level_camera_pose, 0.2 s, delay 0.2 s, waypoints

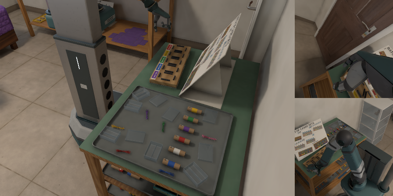R 91 603 1253, 1 100 -9, 100 0 4, 38, tips 15 10 125, 16 83 126, 6 44 74. Base. Camera 694, 0 68 73, 100 0 0
R523651563501600491600500504038t500500500i500500500m500500500 B500500500

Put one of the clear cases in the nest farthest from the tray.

R523651563500600491600500504039 B424500502
